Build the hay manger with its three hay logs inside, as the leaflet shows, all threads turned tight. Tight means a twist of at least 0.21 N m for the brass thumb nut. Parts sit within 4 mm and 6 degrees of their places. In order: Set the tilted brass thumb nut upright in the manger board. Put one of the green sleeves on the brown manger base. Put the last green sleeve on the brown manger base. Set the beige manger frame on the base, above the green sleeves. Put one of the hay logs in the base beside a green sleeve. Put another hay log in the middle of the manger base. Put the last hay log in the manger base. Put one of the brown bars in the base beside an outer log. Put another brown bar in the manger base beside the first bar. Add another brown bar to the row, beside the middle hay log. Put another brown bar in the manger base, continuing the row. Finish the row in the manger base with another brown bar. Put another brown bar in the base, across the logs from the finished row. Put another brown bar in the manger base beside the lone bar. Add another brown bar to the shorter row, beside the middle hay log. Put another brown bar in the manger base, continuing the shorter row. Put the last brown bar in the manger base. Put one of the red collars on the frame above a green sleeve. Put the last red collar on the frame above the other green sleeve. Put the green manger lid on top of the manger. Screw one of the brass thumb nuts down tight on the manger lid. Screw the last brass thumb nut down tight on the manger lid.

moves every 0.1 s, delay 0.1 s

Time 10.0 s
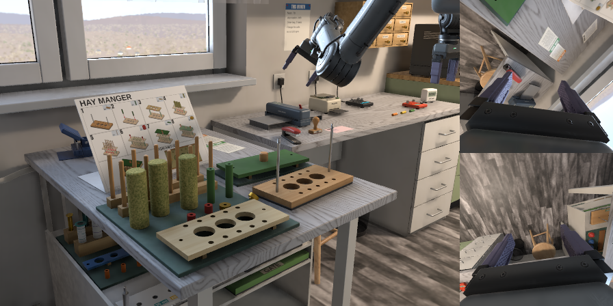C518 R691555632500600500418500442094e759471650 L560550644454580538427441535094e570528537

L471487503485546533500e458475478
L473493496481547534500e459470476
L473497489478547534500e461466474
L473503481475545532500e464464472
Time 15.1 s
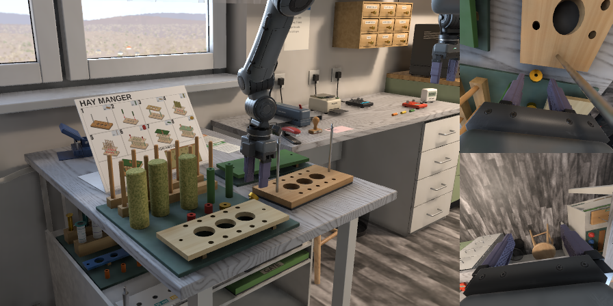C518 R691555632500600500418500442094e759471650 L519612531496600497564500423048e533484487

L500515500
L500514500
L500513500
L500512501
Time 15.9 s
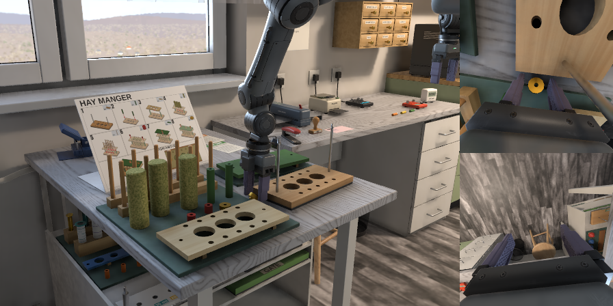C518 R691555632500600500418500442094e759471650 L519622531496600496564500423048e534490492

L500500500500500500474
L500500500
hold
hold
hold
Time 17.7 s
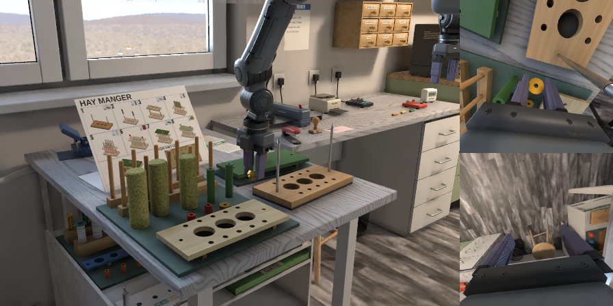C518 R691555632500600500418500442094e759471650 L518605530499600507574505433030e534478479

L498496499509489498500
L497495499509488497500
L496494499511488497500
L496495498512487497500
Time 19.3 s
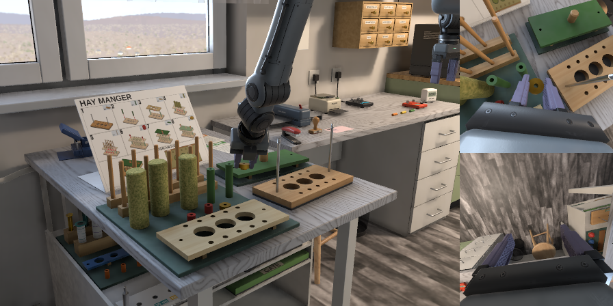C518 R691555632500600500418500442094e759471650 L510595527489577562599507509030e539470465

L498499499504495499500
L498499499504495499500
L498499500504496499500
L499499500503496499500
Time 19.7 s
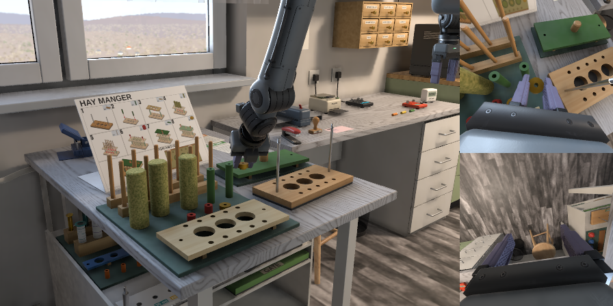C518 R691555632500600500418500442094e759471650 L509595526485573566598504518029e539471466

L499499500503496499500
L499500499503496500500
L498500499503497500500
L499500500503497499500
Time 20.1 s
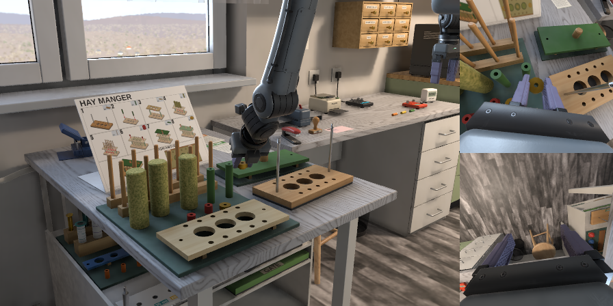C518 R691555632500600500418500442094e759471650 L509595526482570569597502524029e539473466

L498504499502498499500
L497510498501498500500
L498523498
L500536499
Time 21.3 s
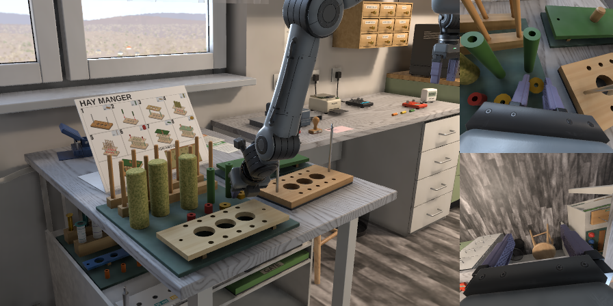C518 R691555632500600500418500442094e759471650 L508616526480568570596500527029e543496475

hold
hold
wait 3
L500503500
L500506500500500499500
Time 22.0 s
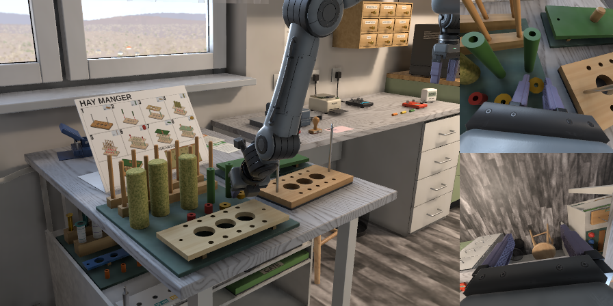C518 R691555632500600500418500442094e759471650 L508616526480568570596500527029e543496475

L501507500
L501505500
L500504499
L499503499500500500515
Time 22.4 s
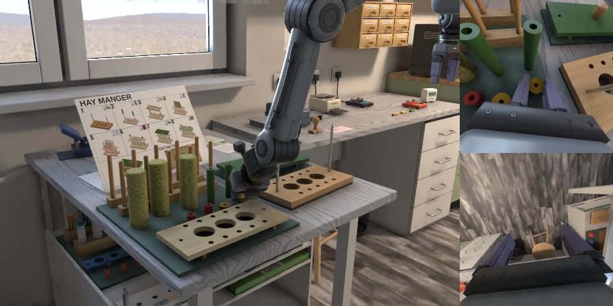C518 R691555632500600500418500442094e759471650 L508619526481568570596499527029e544498476

hold
hold
hold
hold
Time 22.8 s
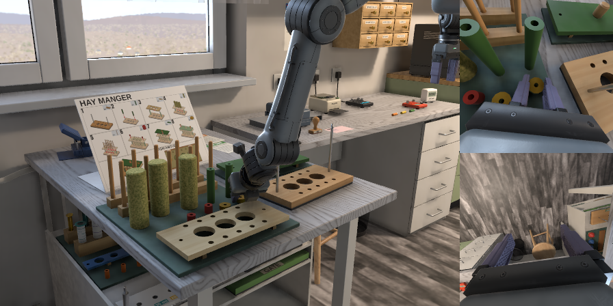C518 R691555632500600500418500442094e759471650 L508619525481568570596499527029e544499477

hold
hold
hold
L501489500
L501477500
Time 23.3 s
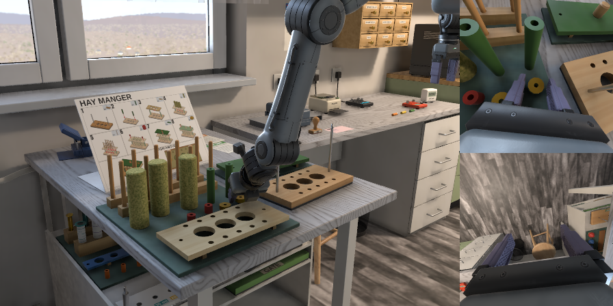C518 R691555632500600500418500442094e759471650 L508619525481568570596499527044e544499477

L498463499
L499453500
L498452502
L498459504498500499497
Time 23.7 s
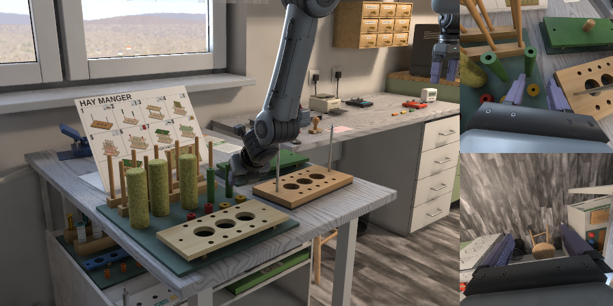C518 R691555632500600500418500442094e759471650 L508604525480568570596500528044e540483470

L497475504494499498497
L497488503491499496500
L498494503490499495500
L497495502488498495500
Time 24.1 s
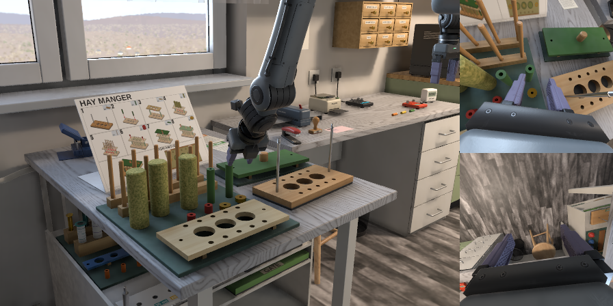C518 R691555632500600500418500442094e759471650 L507592527481574564596499529044e539469465

L496496503488498495500
L495496504487498495500
L495497505486498495500
L495497506485498495500
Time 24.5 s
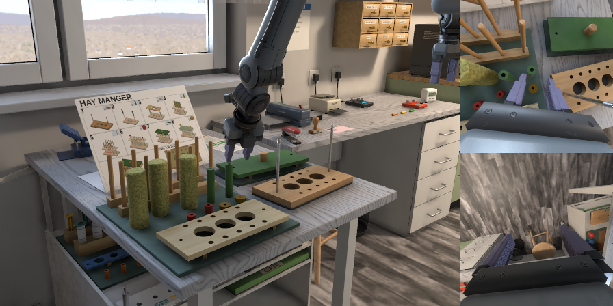C518 R691555632500600500418500442094e759471650 L505590528485586549595498532041e539465464

L495497507484497494500
L495497506484497494500
L495498504485497494500
L497499502487498495500
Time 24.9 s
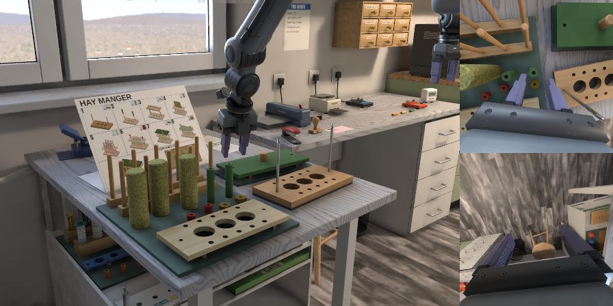C518 R691555632500600500418500442094e759471650 L503589531491596527593498536041e537467468

L498499501488498496500
L499499500490498496500
L500500500491499496500
L499501500492499497500
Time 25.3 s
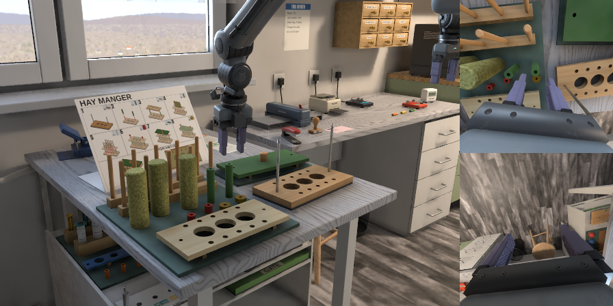C518 R691555632500600500418500442094e759471650 L502588531497599510592499539041e534472475

L497503503494499498500
L496505506496499499500
L497508505
L498510503
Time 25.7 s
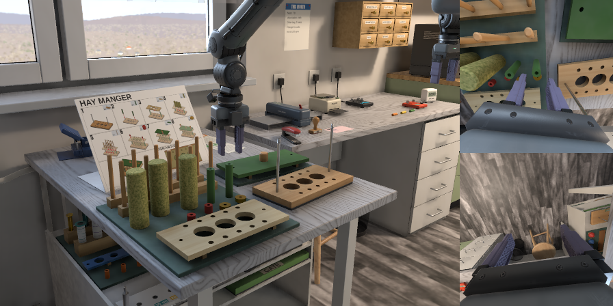C518 R691555632500600500418500442094e759471650 L501589533500600500591500541041e532476482

L499507500
L500503500
hold
hold
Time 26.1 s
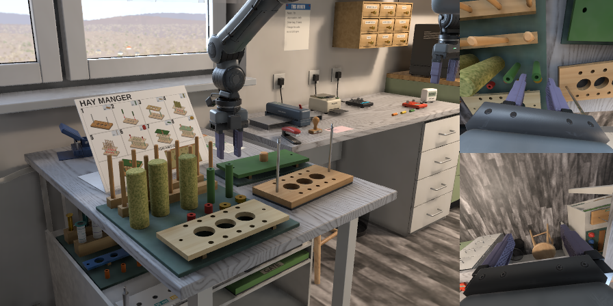C518 R691555632500600500418500442094e759471650 L500592533500600500591500541041e532478484

hold
L500507500
L500514500e499504507
L501517501
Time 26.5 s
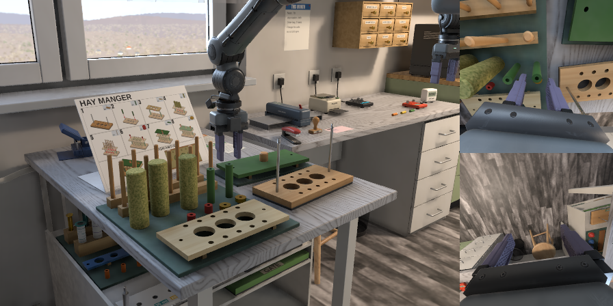C518 R691555632500600500418500442094e759471650 L500594533500600500591500541041e532478484

L500516501
L500514500
L500510500
L500505500
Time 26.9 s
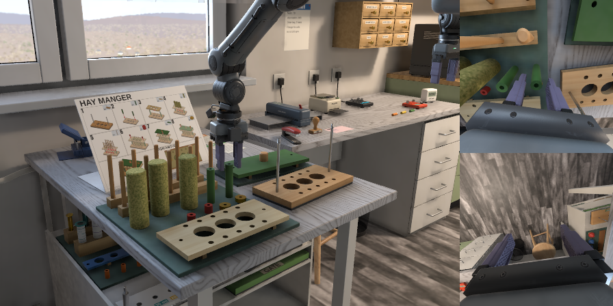C518 R691555632500600500418500442094e759471650 L500601533500600500591500541041e532481488

hold
hold
L500500500500500500471
hold
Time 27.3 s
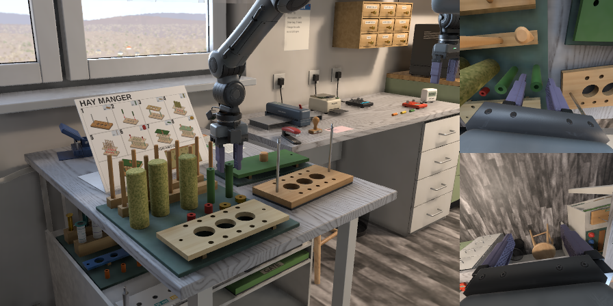C518 R691555632500600500418500442094e759471650 L500602533500600500591500541041e532482488

hold
hold
hold
hold
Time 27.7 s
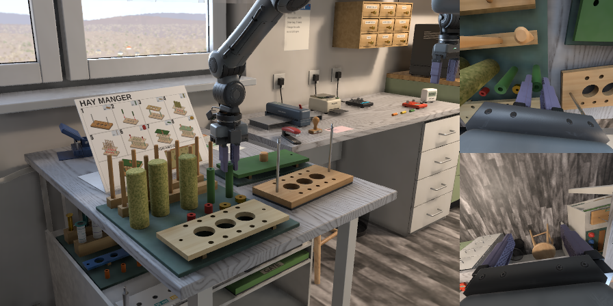C518 R691555632500600500418500442094e759471650 L500602533500600500591500541020e532482488

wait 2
L500489500
L500476500
L503463502
L508457504
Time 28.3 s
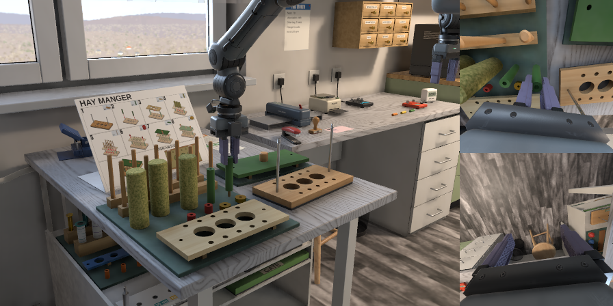C518 R691555632500600500418500442094e759471650 L501595533500600500591500541020e532479486

L515460508500499500500
L522468511500497499500
L525478513500491499500
L525486513500485499500
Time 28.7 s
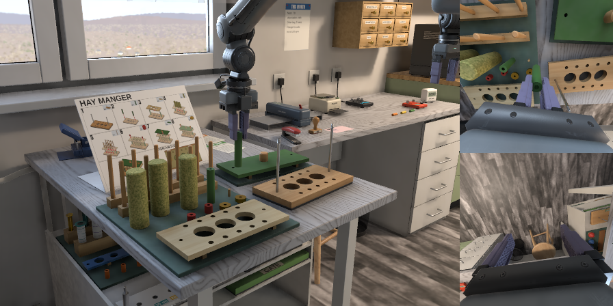C518 R691555632500600500418500442094e759471650 L508578537500600500590500544020e532471479

L532486517501482499500
L541483521501483499500
L545481523500483500500
L545481524500483500500
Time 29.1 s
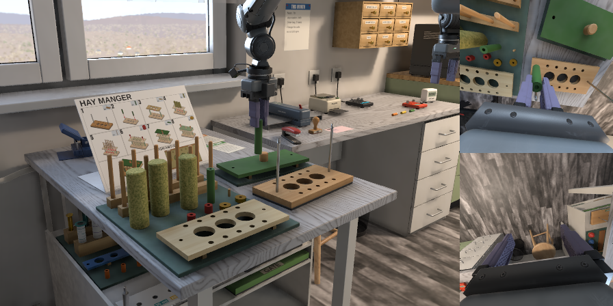C518 R691555632500600500418500442094e759471650 L521572544500600501577499564020e533470478

L545481524501483499500
L544481523501483499500
L545481523500483499500e493506525
L545481524500483499500e491502532
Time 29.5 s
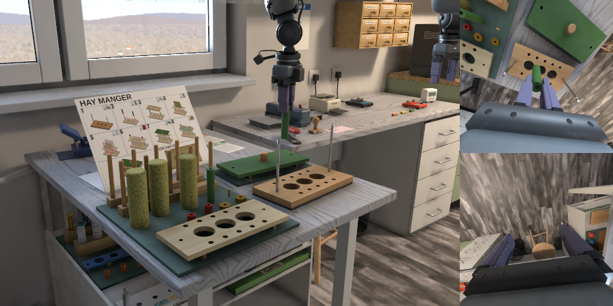C518 R691555632500600500418500442094e759471650 L544563555500600503556498583020e531472483

L544481524501483499500e490495536
L545482523501483499500e491492544
L545481523500482499500e492489551
L543482523500483499500e495484555
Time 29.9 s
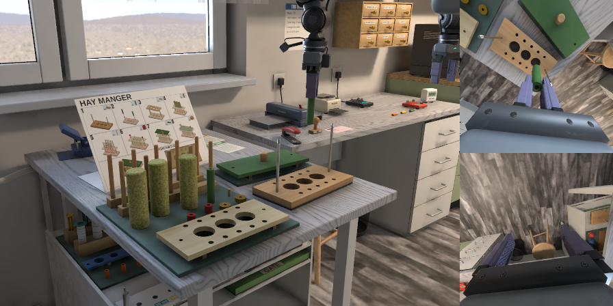C518 R691555632500600500418500442094e759471650 L564554565500600504532496595020e527471499

L533486517500484500500e498484546
L524490512500486500500e500485535
L518497508500492499500e502489526
L514503507e502490521
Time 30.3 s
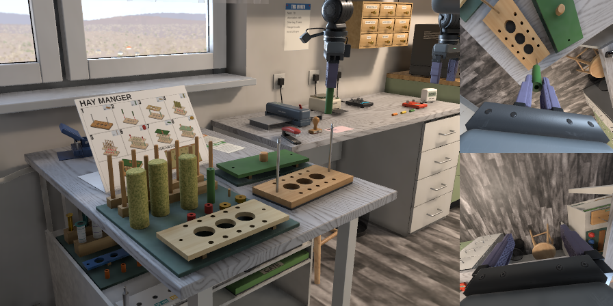C518 R691555632500600500418500442094e759471650 L578549572499600504511496599020e526464520

L509509505e502493515
L503511502e501498507
L501507500
hold
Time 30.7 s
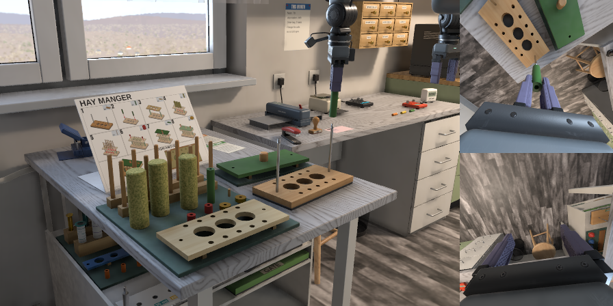C518 R691555632500600500418500442094e759471650 L581553573500600504510496599020e527462527

hold
hold
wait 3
L500506500e500498502
L500512501e501496506
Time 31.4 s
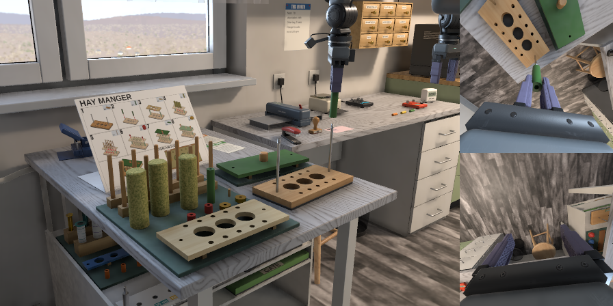C518 R691555632500600500418500442094e759471650 L581553573500600504510496599020e527462527

L500512501
L500509500
L500508499
L500507500
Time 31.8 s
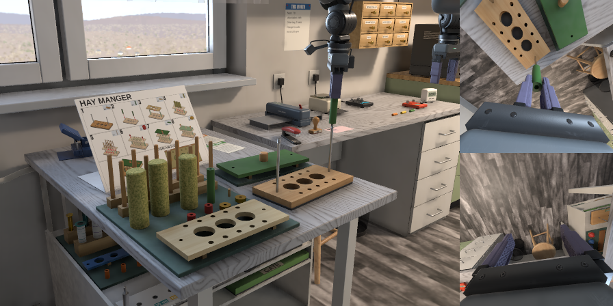C518 R691555632500600500418500442094e759471650 L581558573500600504510496599020e528462528

L500507500
L500508499
L500509499
L500508499
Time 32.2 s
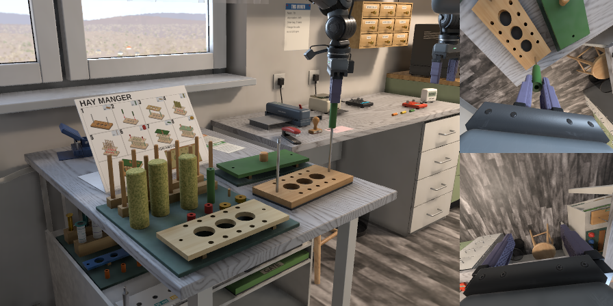C518 R691555632500600500418500442094e759471650 L581561573500600504510496599020e528464528

L500505500500500500490
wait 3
L500500499
hold
hold
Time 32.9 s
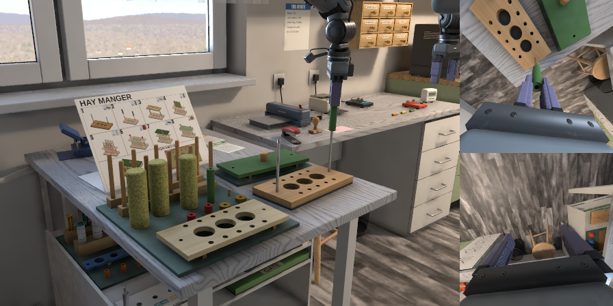C518 R691555632500600500418500442094e759471650 L581563573500600505510495599020e528466528

L500507502497500500500
L500514504495500499500
L500520503
L500524501499500500500
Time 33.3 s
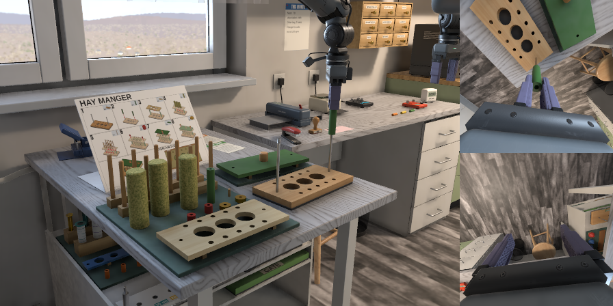C518 R691555632500600500418500442094e759471650 L581567574500600500510500599020e529467531

L500529500e503513505
L500532501
L500534500
L500533500
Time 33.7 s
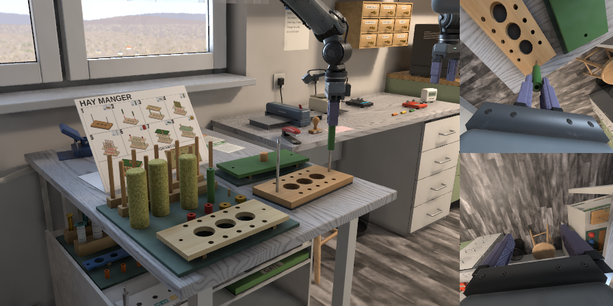C518 R691555632500600500418500442094e759471650 L581581574500600500510500599020e531474534

L500531500
L500529500
L500522500
L500514500
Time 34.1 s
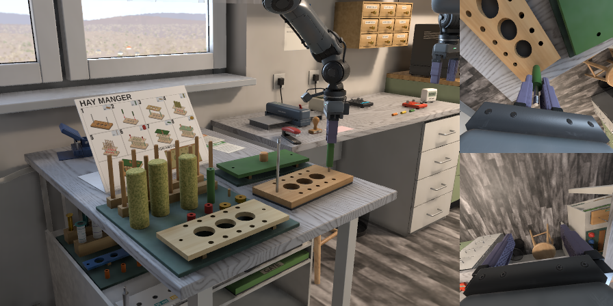C518 R691555632500600500418500442094e759471650 L581594574500600500510500599020e533482535

L500509500
L500506500
hold
hold
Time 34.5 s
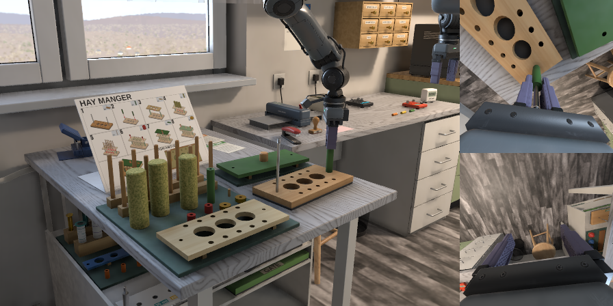C518 R691555632500600500418500442094e759471650 L581598574500600500510500599020e534485535

L500501500500500500514
hold
hold
hold
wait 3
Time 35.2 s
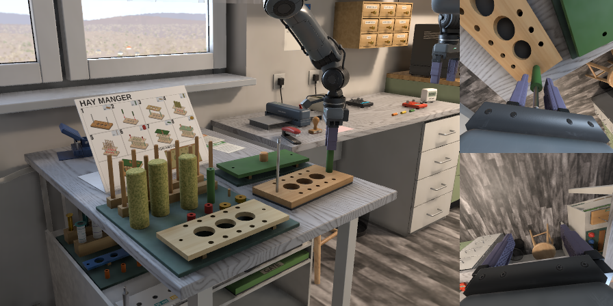C518 R691555632500600500418500442094e759471650 L581598574500600500510500599034e534485535

hold
L500489500
L500476500e494485498
L499464500e492478497
L500457500e492475496
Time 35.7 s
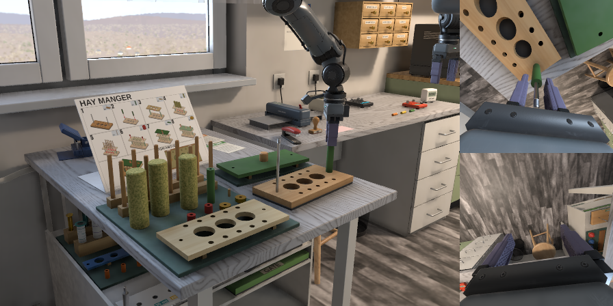C518 R691555632500600500418500442094e759471650 L581595574500600500510500599034e533482535

L498460499e493477494
L495470498e493481492
L491482495500498500500
L486491491500495500508
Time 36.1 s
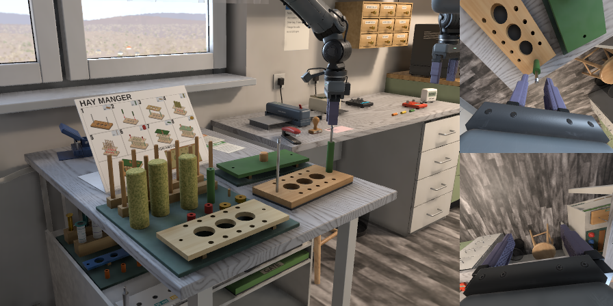C518 R691555632500600500418500442094e759471650 L580577574500600501510499599034e530472532

L476499486500490500500
L467504481500486500500
L460506477499484500500
L456507474499484500500
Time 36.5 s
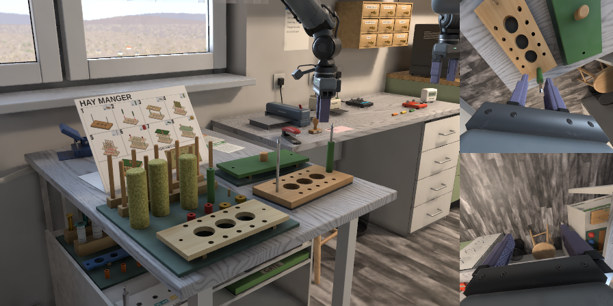C518 R691554632500600500418500442094e759471650 L570575568500600501496499600034e527470519

L455507474500484500500e500493454
L454507474500483500500e502492458
L454507474500483500500e504493463
L455507474500483500500
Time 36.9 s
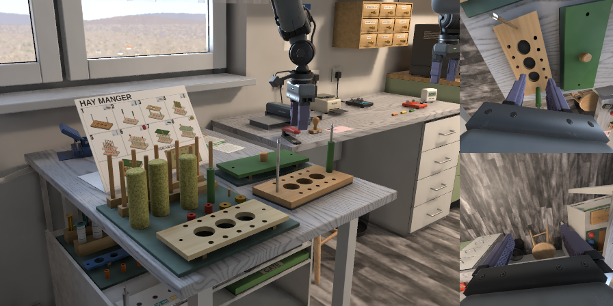C518 R691555632500600500418500442094e759471650 L550578557500600500471500596042e527468500

L454507474500483500500
L454507474500483500500
L454506474500484501500
L455506474500484501500
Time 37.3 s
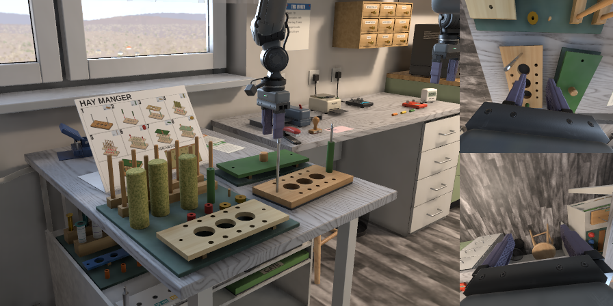C518 R691555632500600500418500442094e759471650 L529581546501600500447500585042e529466487

L455507474500483500500
L454507474500483500500
L454507474500483500500
L456507475500484500500e499500504
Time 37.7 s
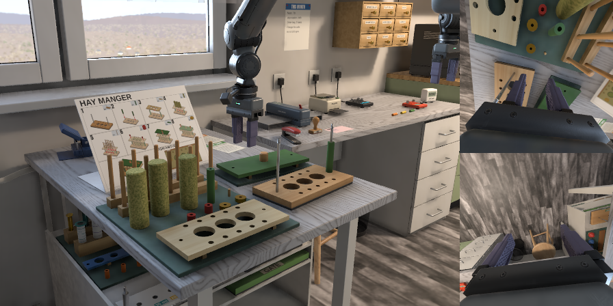C518 R691555632500600500418500442094e759471650 L509584535501600500427500569042e530467483

L464505480500485501500
L472504485500487501500
L481508488499492500500
L485510492500497500500
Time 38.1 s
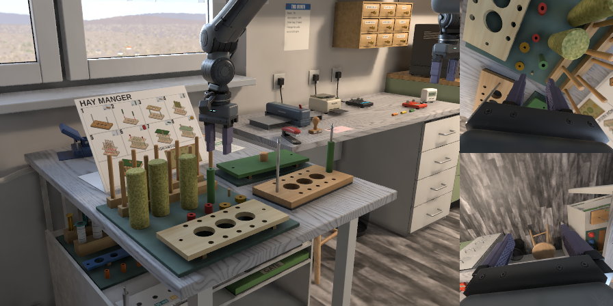C518 R691555632500600500418500442094e759471650 L492587526500600500414500550042e530467485

L491512495500499501500
L497512497
L500508500
hold
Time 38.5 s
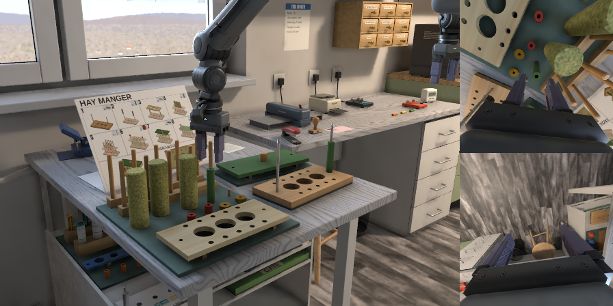C518 R691555632500600500418500442094e759471650 L488592523500600500412500548042e529470488

hold
hold
hold
L499507500
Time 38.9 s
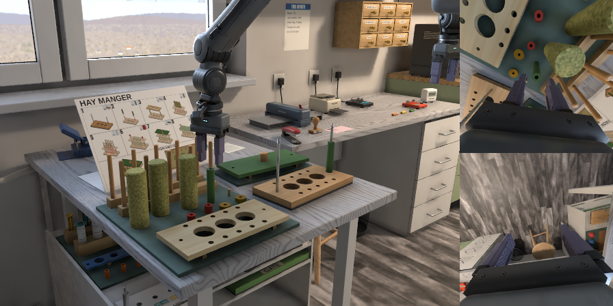C518 R691555632500600500418500442094e759471650 L488592523500600500412500548042e529471489

L499514500
L500517500
L499517500
L500514500
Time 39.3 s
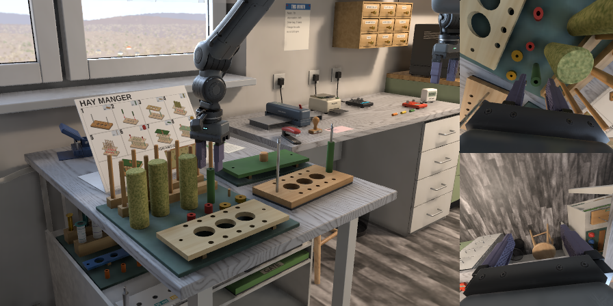C518 R691555632500600500418500442094e759471650 L488597523500600500412500548042e529473491

L500510500
L500505500
hold
hold
